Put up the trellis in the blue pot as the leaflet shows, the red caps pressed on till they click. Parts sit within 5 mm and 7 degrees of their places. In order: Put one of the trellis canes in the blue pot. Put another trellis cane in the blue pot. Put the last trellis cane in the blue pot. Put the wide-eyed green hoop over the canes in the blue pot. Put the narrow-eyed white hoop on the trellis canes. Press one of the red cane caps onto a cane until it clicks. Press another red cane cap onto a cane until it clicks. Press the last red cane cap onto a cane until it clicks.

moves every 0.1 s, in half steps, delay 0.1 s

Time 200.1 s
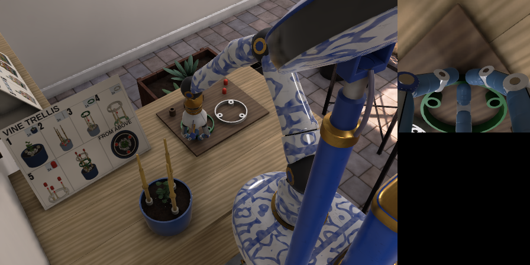C548 R485771488500600506416497555015t500482645i513507644m487507644e540654458

Ri505503502m495503502
Rt500509500i492495501m509495501
Rm511494500
Rm512493498
Ri496498499m510494497
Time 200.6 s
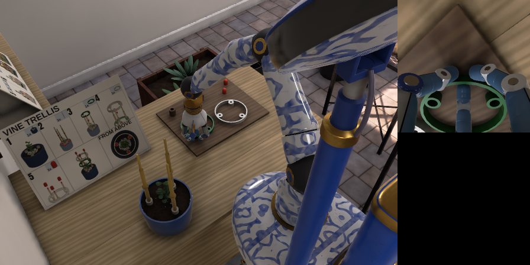C548 R485771488500600506416497555012t500485647i513507648m488507647e540654459

hold
Ri498500499m508496496
Ri496500498m511495494
Ri494500498m513493492
Rt500501500i493501498m515492490
Ri491502497m516492488
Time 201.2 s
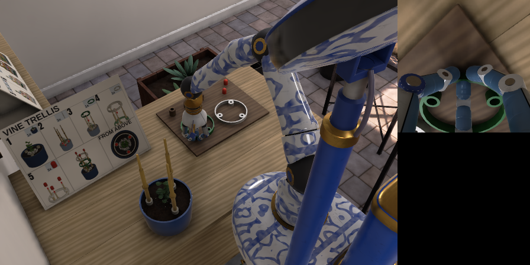C548 R485771488500600506416497555006t500486647i512505647m494503646e540654459

Rt500503499i490502497m517492488
hold
hold
R500474500
R500452500
